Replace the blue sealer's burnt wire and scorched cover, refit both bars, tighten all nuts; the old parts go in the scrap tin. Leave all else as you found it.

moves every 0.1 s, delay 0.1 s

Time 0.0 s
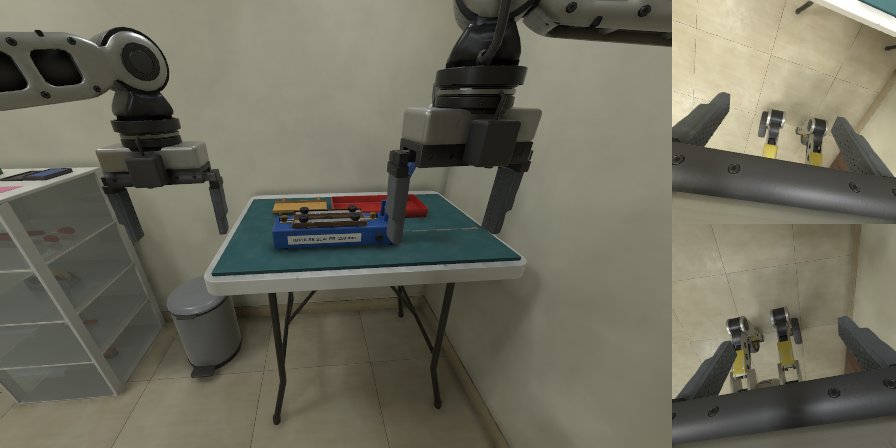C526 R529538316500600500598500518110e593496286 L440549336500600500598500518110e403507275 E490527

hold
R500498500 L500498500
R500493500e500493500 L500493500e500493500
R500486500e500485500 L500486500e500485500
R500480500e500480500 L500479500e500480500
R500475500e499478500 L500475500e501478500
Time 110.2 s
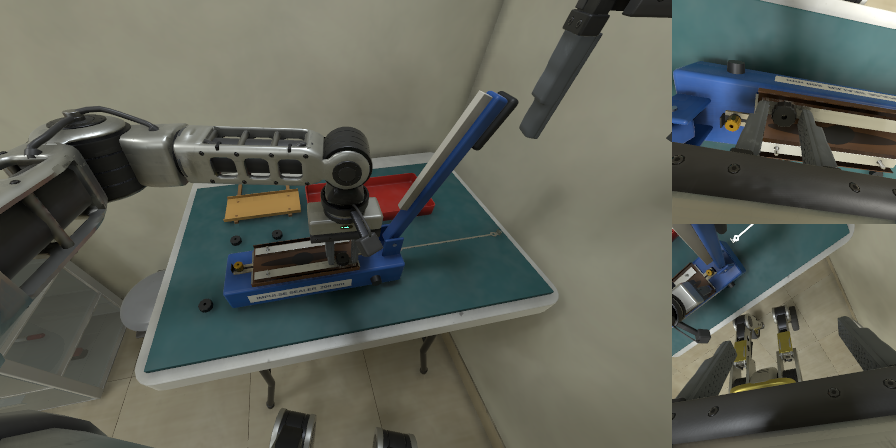C547 R556531303500600500599500485110e607489253 L501603321500600500400500508033e429544315 E509547

L500500500500533500500
L500500500500512500500
hold
hold
L500500500500500500467
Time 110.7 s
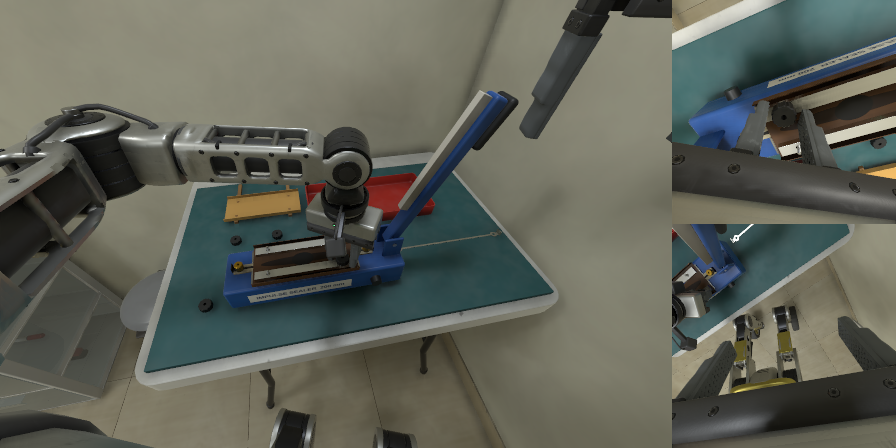C547 R556531303500600500599500485110e607489253 L501602321500600500407500537033e429543315 E509547

hold
hold
hold
L500500500500496500500
L500500500500476500500e499499500
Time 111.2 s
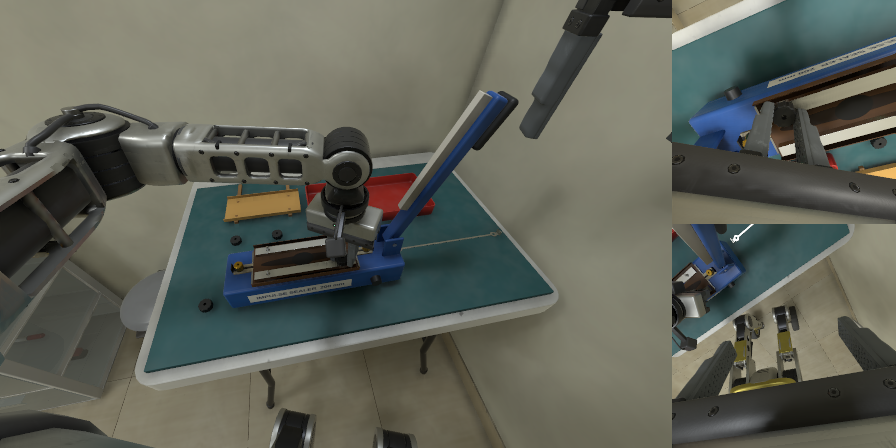C547 R556531303500600500599500485110e607489253 L501602321500600500406500535023e429543315 E509547

L500500500500455500500
L500500500500445500500
L500500500500443500500
L500500500500443500500e501502500
L500500500500443500500
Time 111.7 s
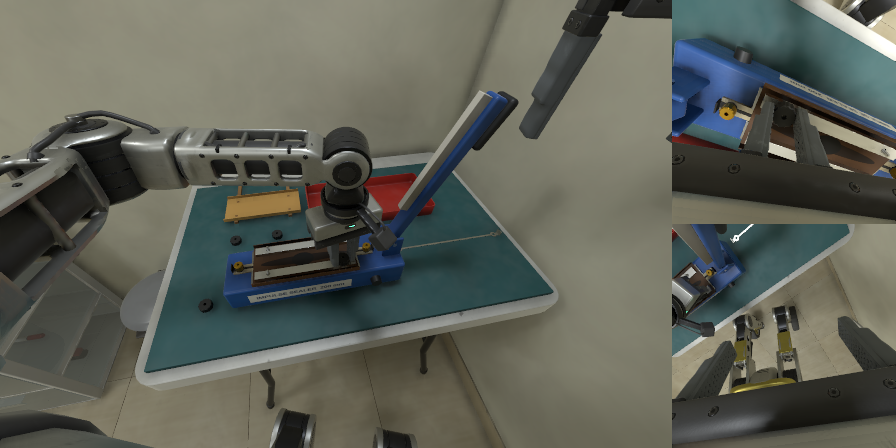C547 R556531303500600500599500485110e607489253 L501602321500600500418500443023e429545315 E509547

L500500500500443500500
L500500500500443500500
L500500500500443500500
L500500500500443500500
L500500500500443500500
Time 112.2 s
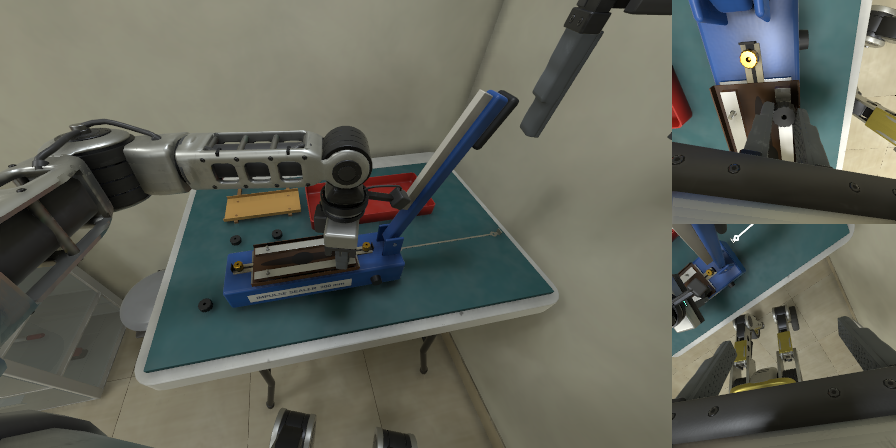C547 R556531303500600500599500485110e607489253 L501602321500600500511500401023e429548314 E509547

L500500500500443500500e501504499
L500500500500443500500
L500500500500443500500
L500500500500443500500
L500500500500443500500e501505499
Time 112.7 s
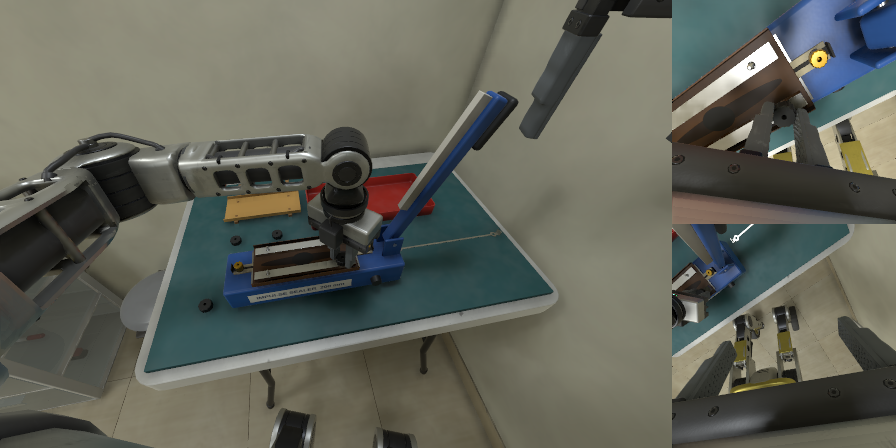C547 R556531303500600500599500485110e607489253 L501602321500600500592500462023e429552313 E509547

L500500500500443500500
L500500500500443500500
L500500500500443500500
L500500500500443500500
L500500500500443500500e502506498
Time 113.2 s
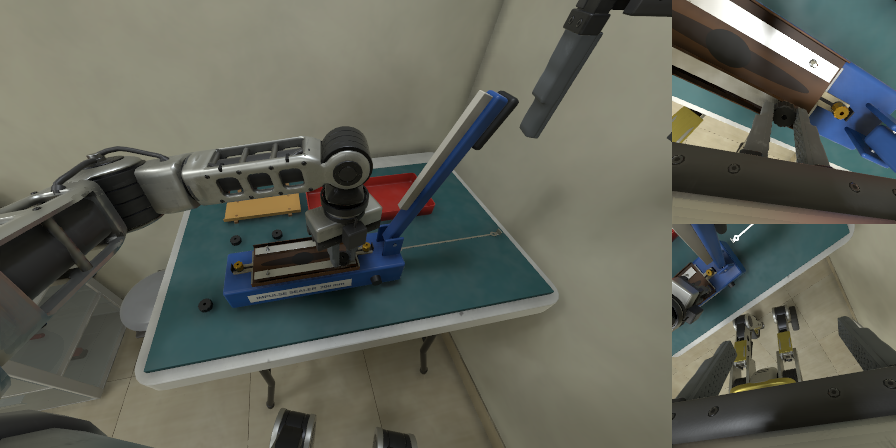C547 R556531303500600500599500485110e607489253 L501602321500600500578500563023e430556312 E509547

L500500500499447500500
L500500500499466500500
hold
hold
hold
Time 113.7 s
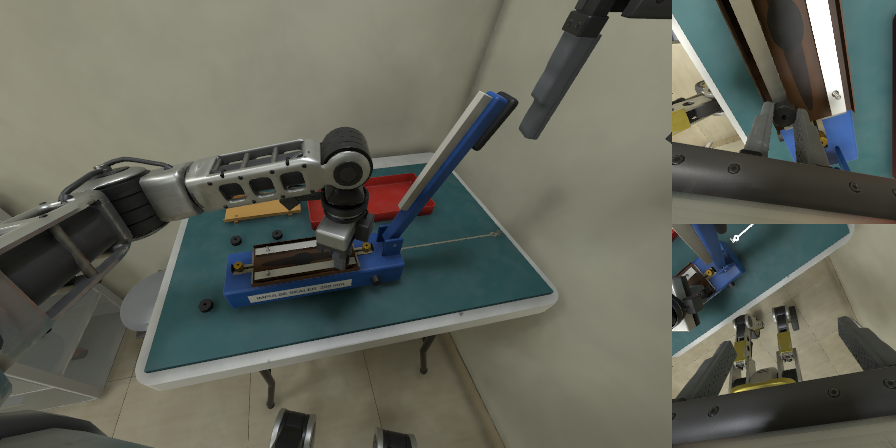C547 R556531303500600500599500485110e607489253 L501602321500600500537500593023e430558311 E509547

L500500500500500500510
hold
hold
hold
L500500500500513500500
L500500500500535500500
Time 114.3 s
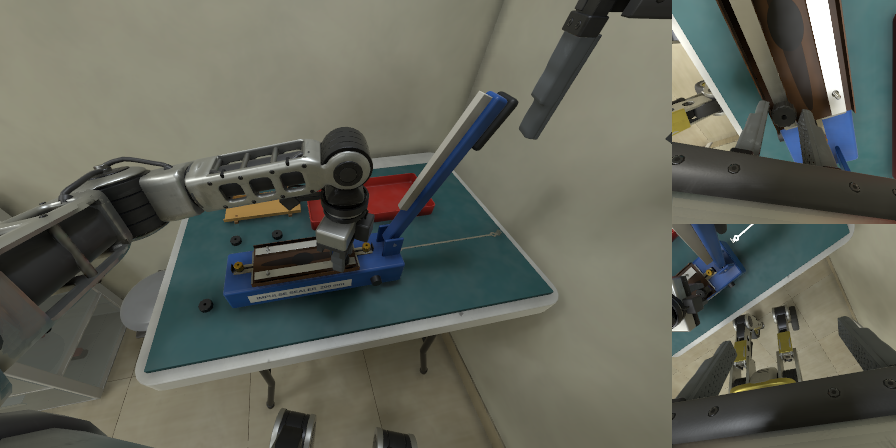C547 R556531303500600500599500485110e607489253 L501602321500600500539500592033e430558311 E509547

L500500500500550500500
L500500500500555500500
L500500500500556500500e500488504
L500500500500557500500
L500500500500557500500
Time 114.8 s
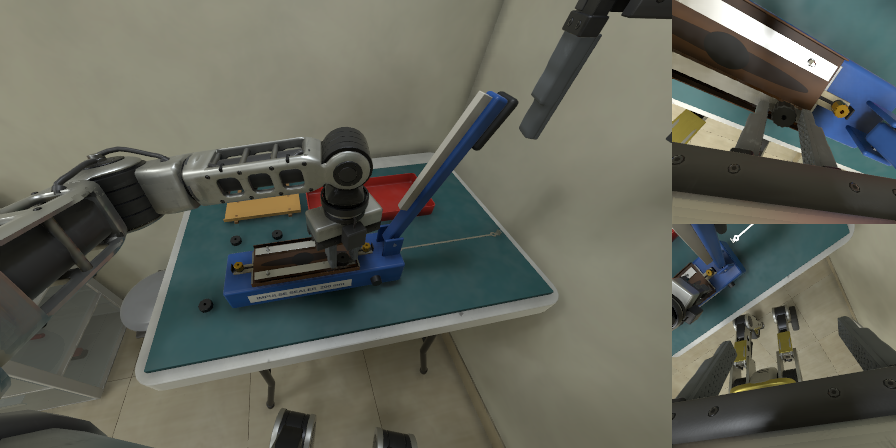C547 R556531303500600500599500485110e607489253 L501602321500600500598500522033e429553313 E509547

L500500500500556500500
L500500500500556500500
L500500500500556501500
L500500500500556501500e500491502
L500499500500556500500
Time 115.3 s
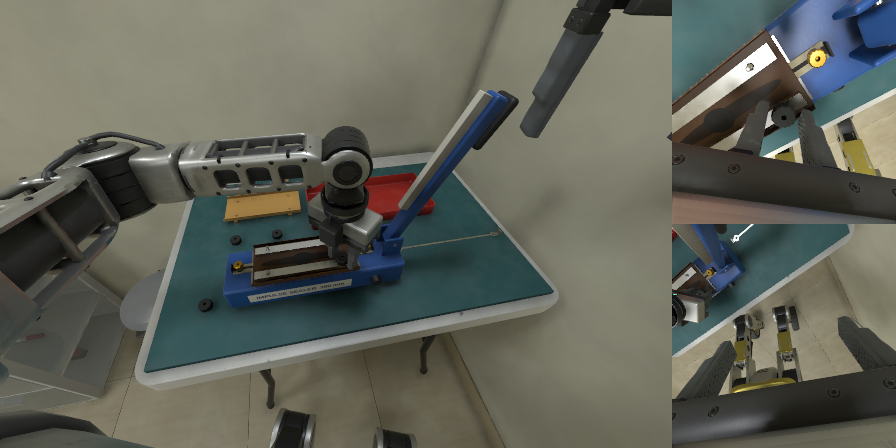C547 R556531303500600500599500485110e607489253 L501602321499600500567500426033e430550314 E509547

L500500500500556500500
L500500500500557500500
L500500500500557500500
L500500500500556500500e498493501
L500500500500556500500
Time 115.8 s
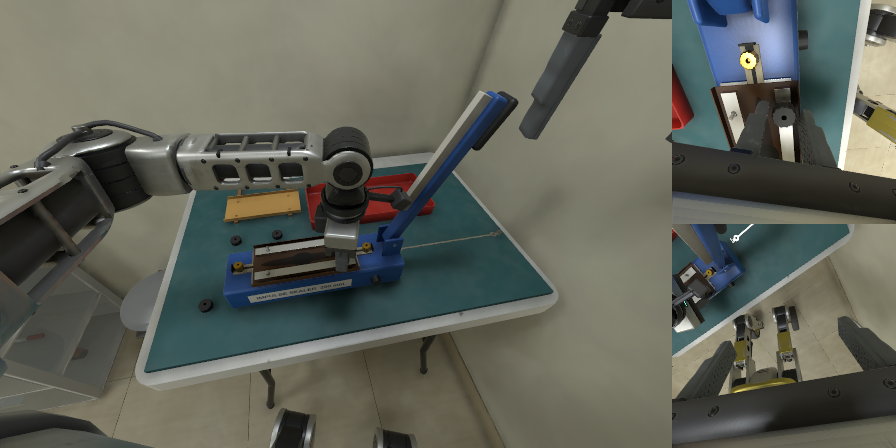C547 R556531303500600500599500485110e607489253 L501603321500600500468500405033e429547314 E509547

L500500500500556500500
L500500500500556500500
L500500500500556500500
L500500500500556500500e499493501
L500500500500556500500
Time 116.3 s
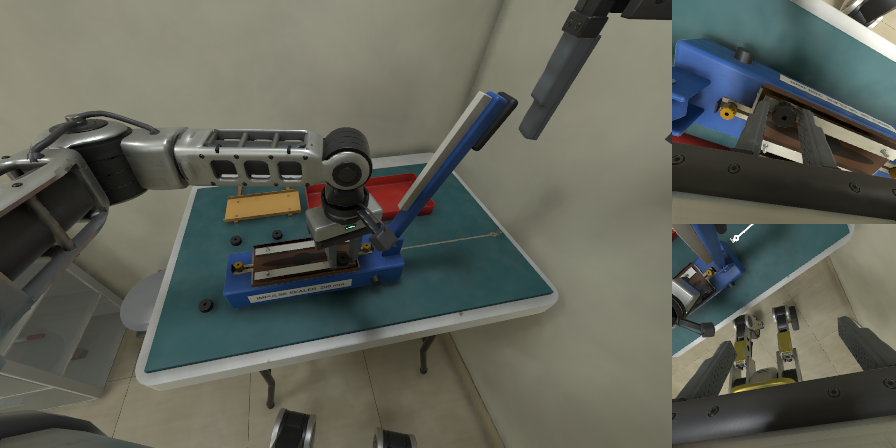C547 R556531303500600500599500485110e607489253 L501603321500600500402500481033e429544315 E509547

L500499500500556500500
L500500500500557500500
L500500500500557500500
L500500500500556500500e500493501
L500500500500543500500
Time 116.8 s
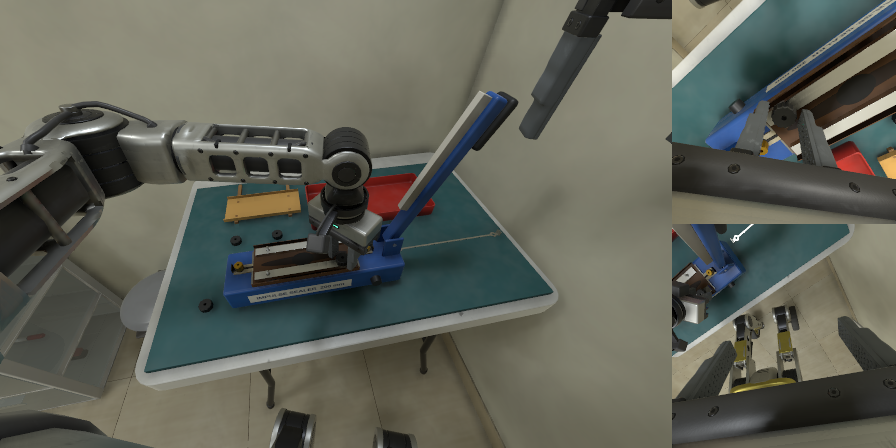C547 R556531303500600500599500485110e607489253 L501602321500600500436500577033e429541315 E509547

L500500500500521500500
hold
hold
L500500500500500500467
hold
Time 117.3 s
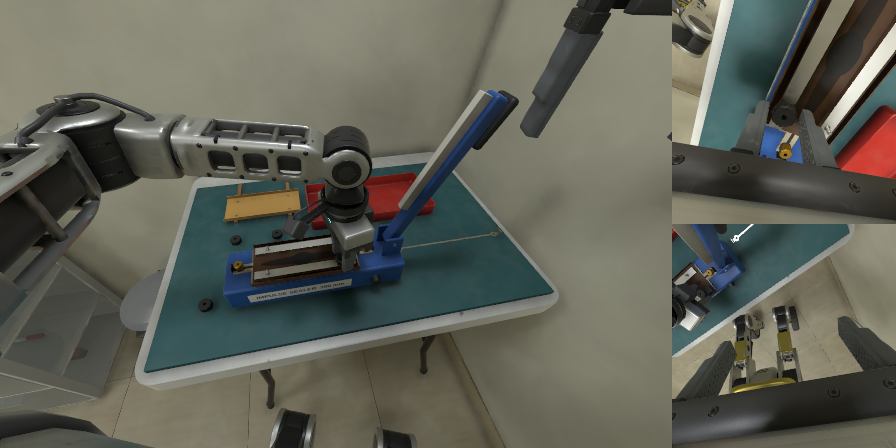C547 R556531303500600500599500485110e607489253 L501602321500600500461500592032e429540315 E509547

hold
hold
L500500500500496500500
L500500500500476500500
L500500500500455500500
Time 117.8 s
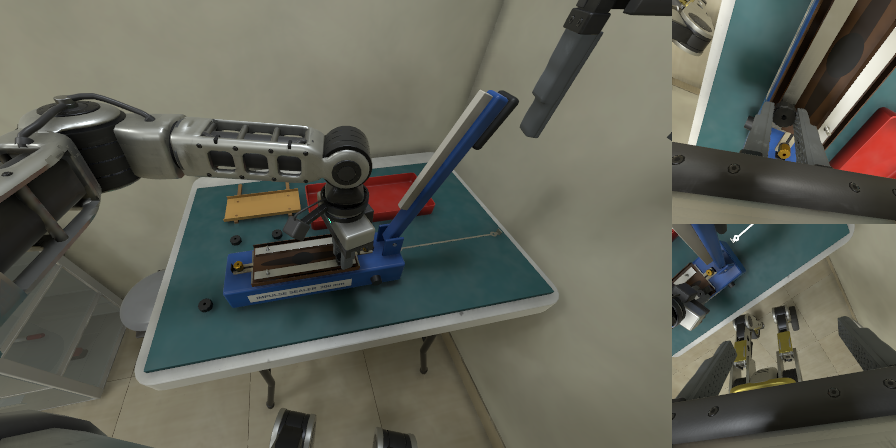C547 R556531303500600500599500485110e607489253 L501602321500600500447500585023e429541315 E509547

L500500500500446500500
L500500500500444500500
L500500500500444500500e501501500
L500500500500444500500
L500500500500444500500
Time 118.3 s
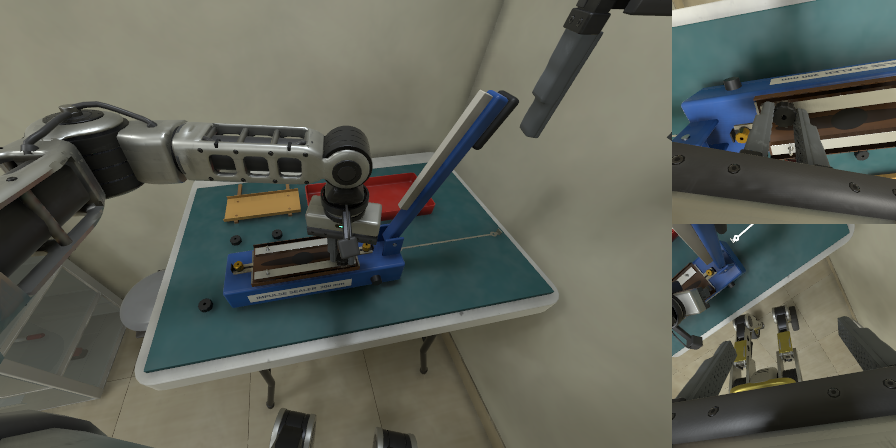C547 R556531303500600500599500485110e607489253 L501602321500600500400500498023e429543315 E509547

L500500500500444500500
L500500500500443500500
L500500500500443500500
L500500500500444500500e499504499
L500500500500444500500
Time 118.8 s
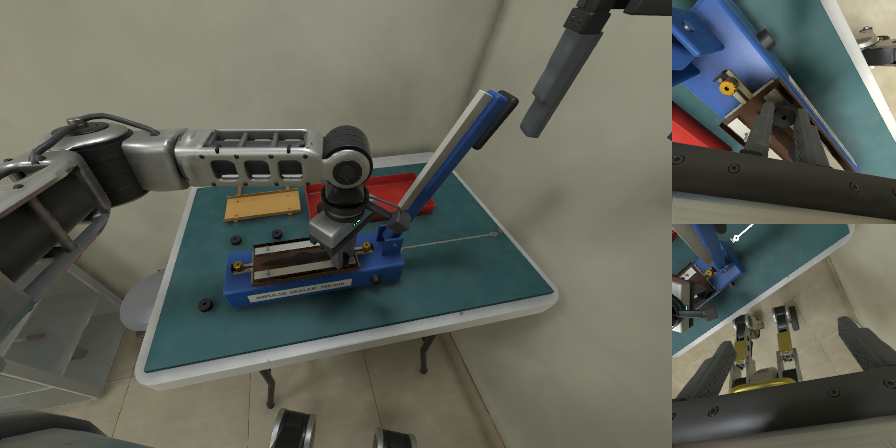C547 R556531303500600500599500485110e607489253 L501602321500600500453500412023e429546314 E509547

L500500500500444500500
L500500500500444500500e499505499
L500500500500443500500
L500500500500443500500
L500500500500444500500
